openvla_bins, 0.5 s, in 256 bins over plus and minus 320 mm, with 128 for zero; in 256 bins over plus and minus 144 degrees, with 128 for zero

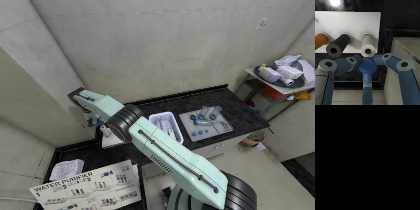R -394 123 718, -1 66 75, -97 -19 15, 25, tips 0 -20 145, 18 10 146, -18 10 145. Base. Head -16 48. Camera 827, 0 -67 -74

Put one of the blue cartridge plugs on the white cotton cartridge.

128 137 137 128 128 128 18 128 128 128 128 128 128 128 128 128 128 128 128 128 128
